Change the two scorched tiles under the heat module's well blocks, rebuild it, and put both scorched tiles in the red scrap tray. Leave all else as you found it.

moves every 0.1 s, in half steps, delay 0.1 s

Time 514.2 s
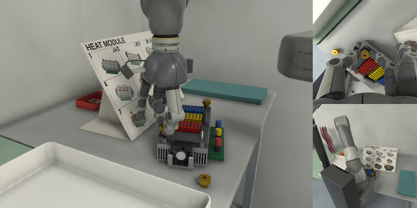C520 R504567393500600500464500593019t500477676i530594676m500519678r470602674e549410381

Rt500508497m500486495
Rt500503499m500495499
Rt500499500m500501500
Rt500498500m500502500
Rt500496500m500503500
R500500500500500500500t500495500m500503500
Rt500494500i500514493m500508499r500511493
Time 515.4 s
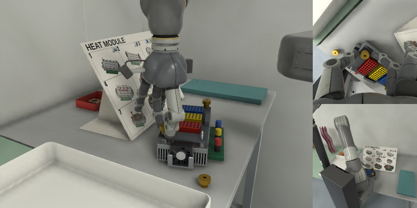C520 R504567392500600500464500593037t500469676i530619662m500529678r470619662e549410381

hold
hold
Ri500501499
hold
hold
R500498500
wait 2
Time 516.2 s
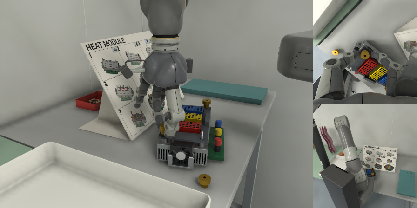C520 R504566392500600500464500593037t500469676i530624657m500529678r470625657e549410381

hold
R500482500
R502460499500504500500
R512446487500522500500
R522446473500544500500
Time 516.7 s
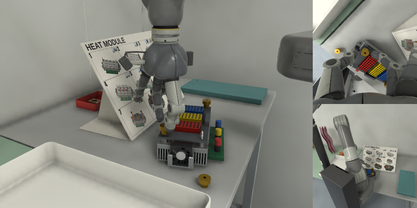C520 R505559391500600500471500596037t500469676i530624657m500529678r470625657e555406380

R532464457500568500500
R540486446500586500500
R545502442501594497500
R545508442499596498500
R545524442500598500500
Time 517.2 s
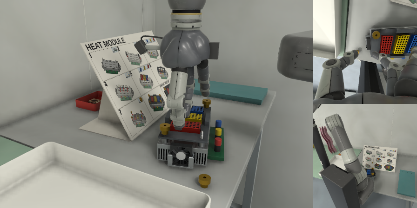C520 R516555377500600500548500588037t500469676i530624657m500529678r470625657e567402368

R545540442500596500500
R536562452500580500500
R526578467500558500500
R516574483500534500500
R508558494500514500500
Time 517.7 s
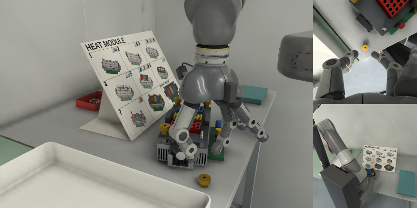C520 R524572366500600501592500540037t500469676i530624657m500529678r470625657e560411354

R504532498
hold
hold
hold
hold
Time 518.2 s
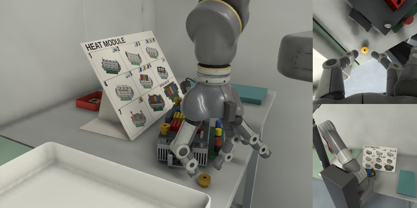C520 R525576366500600500592500539037t500469676i530624657m500529678r470625657e556414354

hold
hold
R500520500
R498538501
R496538502
R498528501
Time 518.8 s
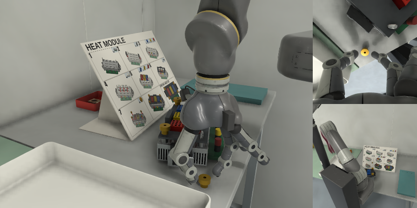C520 R524582366500600501592500539037t500469676i530624657m500529678r470625657e549418356

R502514499
hold
hold
hold
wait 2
Rt500508500m500492500
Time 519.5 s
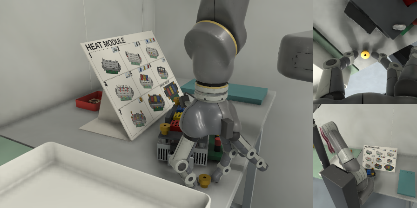C520 R524584366500600500592500539037t500469676i530624657m500529678r470625657e547419358

Rt500512500m500489500
Rt500505500m500496500
Rt500503499i500498501m500495499r500499501
Rt500507497i500493506m500489496r500496504
Rt500511496i500493506m500482493r500492507
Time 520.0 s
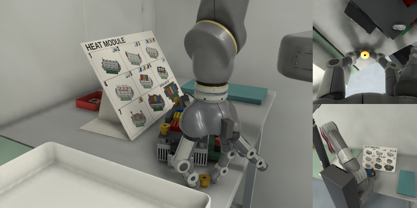C520 R524584366500600500592500539022t500476676i530622659m500522678r470623658e547419358

R501496502i500492506r500491507
R501486502t500511496i500492506r500492506
R500480500i500492506r500492506
R502476499i500492505r500492505
R502480499i500492505r500492505
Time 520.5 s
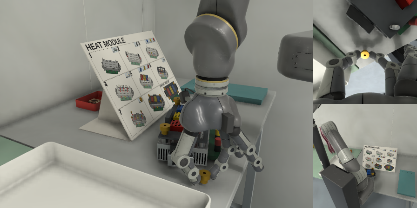C520 R525580366500600500592500539021t500477675i530610668m500521677r470611668e551416356

R500490500i500492505r500493504
Ri500492505r500493504
Ri500492504r500493504
hold
R501488502i500496502r500496502
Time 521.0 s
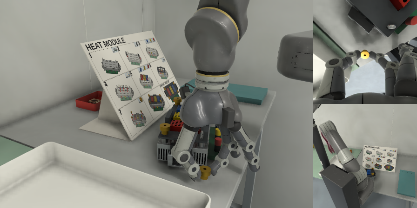C520 R524579366500600500592500539021t500477675i530598675m500521677r470600674e553416355

R501468502i500496501
R500444504500498500500
R501424511500494500500i500498501r500498501
R503420528500486500500
R504428552500476500500
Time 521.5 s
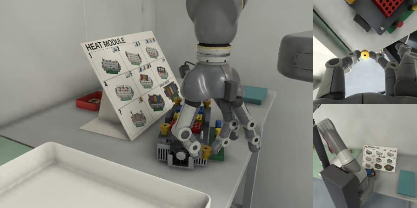C520 R525563369499600500590501544021t500477675i530595676m500521677r470597676e568406357

R505450572501468497500
R504478583501462497500
R503502572500466500500
R503520546500478500500
R502522521502490499500
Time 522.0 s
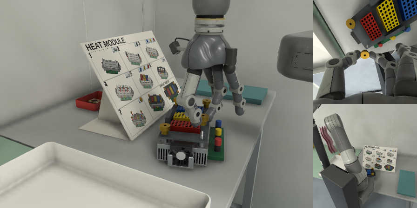C520 R526559387500600499574501568021t500477675i530595676m500521677r470597676e567401371

R499512507
hold
hold
hold
hold
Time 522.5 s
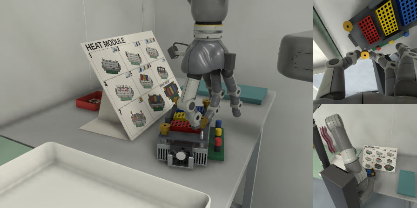C520 R525560388500600500573500569021t500477675i530595676m500521677r470597676e565402371

hold
hold
R502508499
R502518499
R500518500
R498512501
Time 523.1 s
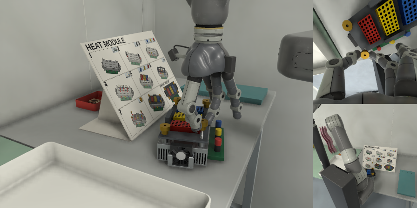C520 R526563388500600500573500568021t500477675i530595676m500521677r470597676e562404370

R500506500
hold
hold
hold
R500510500
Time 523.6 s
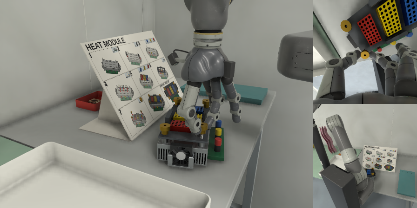C520 R526564388500600500573500568021t500477675i530595676m500521677r470597676e561404371

R500518500500506500500
R498514501500544500500
R500504500498584501500
R500500500501602502500
R498500501500606500500
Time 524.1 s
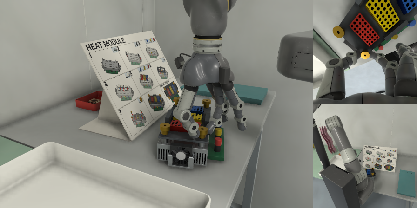C520 R526567388500600500595500532020t500477675i530595676m500521677r470597676e559407365

R497500499500604500500
R498500501500596500500
R500498500501558502500
R500500500501520502500
R498500501
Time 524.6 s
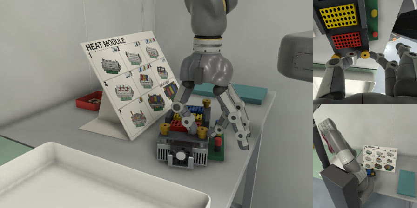C520 R526567388500600500590500457020t500477675i530595676m500521677r470597676e560410357

Rt500508498m500486496r500499500
Rt500506499m500489497
Rt500502499m500496499
Rt500499500m500500499r500501500
Rt500498500m500502500
Rt500496500m500502500
Rt500495500m500503500
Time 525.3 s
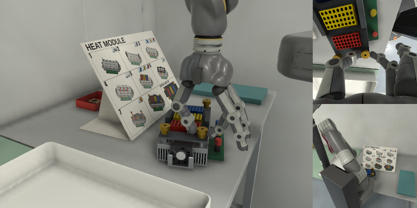C520 R525567388499600500590500457026t500476675i530595676m500524678r470597676e560410357

Rt500494500i500515492m500505500r500513492
Ri500520489r500520487
Ri500523485r500520487
Rt500498500i500515489r500515489
Ri500511491r500510492
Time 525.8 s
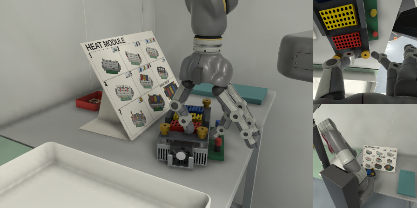C520 R525567388499600500590500457036t500470675i530617663m500529678r470618663e560410357

hold
Ri500504497r500504497
Ri500502498
R502498499i500501499r500501499
hold
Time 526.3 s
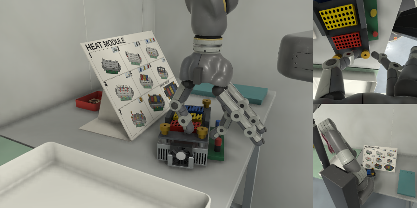C520 R525567388499600500590500457037t500469676i530624657m500529678r470625657e560410357

hold
hold
R498486501
R500474500
R502472499
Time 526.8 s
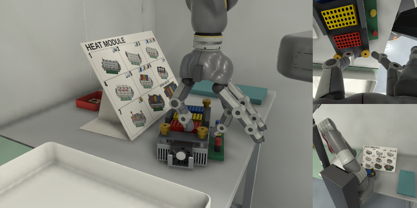C520 R525563387499600500590500457037t500469676i530624657m500529678r470625657e563408357

R500476500
R498486501
hold
R500500500
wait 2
Rt500491504i500496504m500509503r500495504
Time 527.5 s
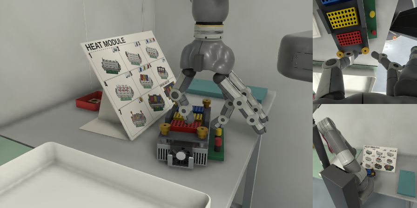C520 R525560387499600500590500457037t500469676i530624657m500529678r470625657e567406357

Rt500471507i500485512m500527506r500485512
Rt500451504i500473518m500548503r500474518
Rt500448498i500475516m500549498r500471517
Rt500462494i500479510m500532495
Rt500478493i500489505m500518495
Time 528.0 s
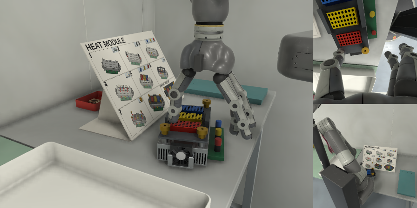C520 R525560387499600500590500457143t500417680i530597676m500582681r470594676e567406357

hold
Rt500495498
R500498500499496498500t500502499i500495500m500496499r500494500
R500490500500476500500t500511500i500487500m500488500r500487501
R501484502500452500500t500512500m500488500r500487500
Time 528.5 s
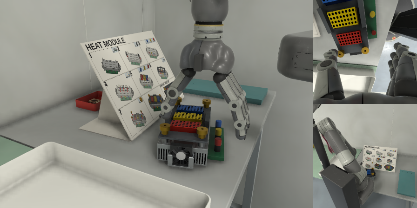C520 R525559387500600500593500464148t500412676i530585678m500584678r470585678e567406358

R503484501500426500500t500510500i500489500m500488500r500488500
R500488500500406500500t500508500i500489500m500489500r500489500
R498492501500398500500t500507500i500489500m500489500r500489500
R498494501500396500500t500506499i500489500m500489500r500488500
R500496500500394500500t500507499i500489500m500489500r500489500
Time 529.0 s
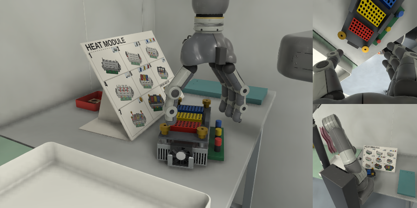C520 R525556388500600500587500549117t500425677i530567678m500566678r470566678e570401369

R502498499500394500500t500508499i500489500m500488500r500489500
R500498500500396500500t500509500i500489500m500488500r500488500
R500498500500396500500t500509500i500488500m500488500r500488500
R500498500500394500500t500510500i500488500m500488500r500488500
R503500501500394500500t500510500i500488500m500488500r500488500
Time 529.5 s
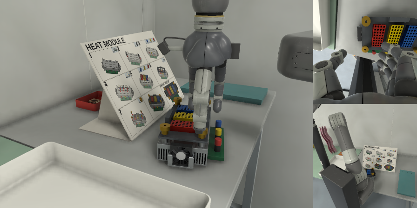C520 R525556388500600500504500600088t500437676i530550678m500548678r470549678e570399378

R500500500500396500500t500511500i500488500m500488500r500488500
R500500500500396500500t500511500i500488500m500488500r500488500
R500502500500394500500t500510500i500488500m500488500r500488500
R501502502499394498500t500511500i500488500m500488500r500488500
R500502500499396498500t500512500i500487500m500488500r500487500
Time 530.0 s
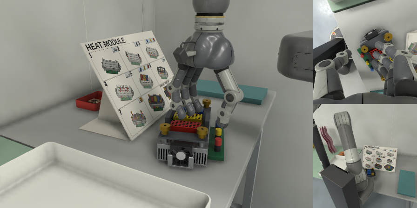C520 R525556388500600500417500556056t500451676i530533678m500531678r470531678e569398386

R500504500500394500500t500512500i500487500m500487500r500487500
R500508500500396500500t500512500i500488500m500494500r500494500
R500510500500402500500t500512500i500494500m500494500r500494500
R500514500500422500500t500513500i500496500
R503518501500448500500t500513500
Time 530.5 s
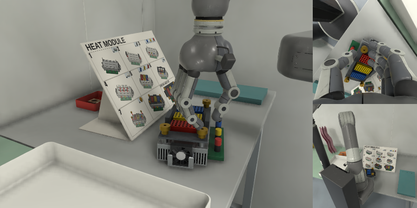C520 R525559388500600500406500467028t500468676i530519678m500519678r470519678e566399392

R503514501500474500500
Rt500508497i500495498m500495498r500495498
Rt500504500i500500499m500500499r500499500
Rt500507498i500497499m500497499r500497499
Rt500514495i500494498m500494498r500494498
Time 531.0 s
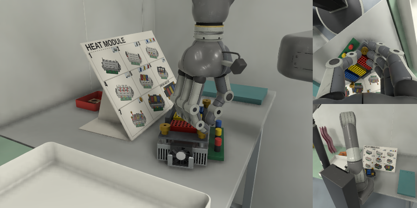C520 R526560388500600500410500456014t500479675i530516677m500516677r470516678e564400393

Rt500501500i500500501m500500501r500501500
Rt500498502i500503501m500503501r500503501
Rt500494503
hold
hold
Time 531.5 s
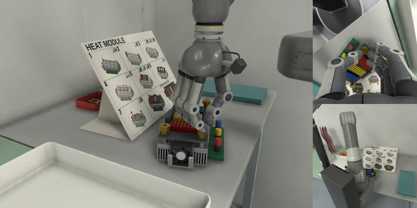C520 R526560388500600500410500457013t500481676i530517678m500517678r470517678e564400393

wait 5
R498508501
R498518501
R498518501
R500514500
hold
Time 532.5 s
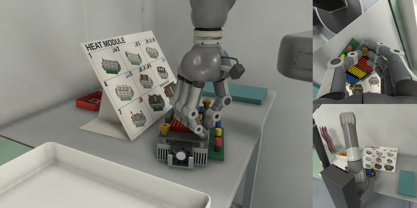C520 R525563388500600500410500457013t500480675i530517678m500517678r470517678e560402392

R500508500
hold
Rm500501501
R499508498500508500500t500500501
R499508498500546500500
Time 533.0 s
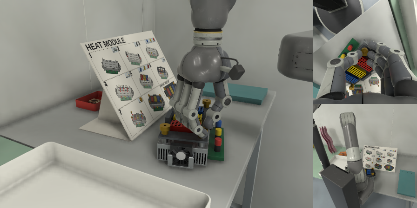C520 R525563388500600500409500459014t500480675i530517678m500517678r470517678e560402392

R502508499498588501500
R501508497498606501500t500500501e494504465
R499508498500610500500e494506461
R499508498500610500500e494506465
R499508498500612500500e495506467
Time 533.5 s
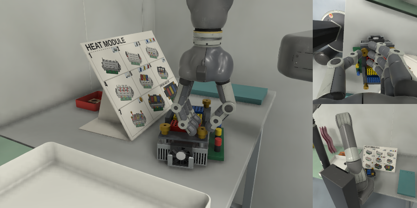C520 R526563388500600500413501549015t500481675i530517678m500519678r470517678e561402384

R499508498501612502500m500499500
R497508499501610502500t500499502m500498500
R497508499500610500500
R497508499502610499500t500498502m500497500
R497508499502610499500m500496499
